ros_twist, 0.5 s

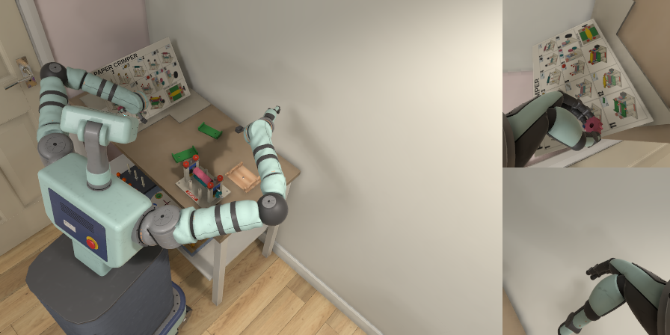R 648 -239 313, 47 7 -88, 87 13 48, 81, tips 13 -10 103, 18 89 104, 3 90 105. L 480 366 150, -30 60 -74, -91 -42 3, 20, tips 12 -22 104, 20 -55 106, 5 -54 105. Base. Camera -327 -680 1363, 56 28 -78, 55 -83 9

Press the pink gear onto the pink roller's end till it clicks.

right_twist: {linear: {x: 0.000, y: 0.000, z: 0.000}, angular: {x: 0.00, y: 0.00, z: 0.00}}
right_gripper: {position: 0.081}
right_thumb: {thumb_x: 0.000, thumb_y: 0.000, thumb_z: 0.000}
right_index: {index_x: 0.000, index_y: 0.000, index_z: 0.000}
right_middle: {middle_x: 0.000, middle_y: 0.000, middle_z: 0.000}
left_twist: {linear: {x: -0.001, y: -0.004, z: -0.026}, angular: {x: 0.00, y: 0.00, z: 0.00}}
left_gripper: {position: 0.005}
left_thumb: {thumb_x: 0.001, thumb_y: 0.009, thumb_z: 0.004}
left_index: {index_x: 0.000, index_y: -0.004, index_z: 0.003}
left_middle: {middle_x: 0.000, middle_y: -0.006, middle_z: 0.004}
cmd_vel: {linear: {x: 0.000, y: 0.000}, angular: {z: 0.000}}
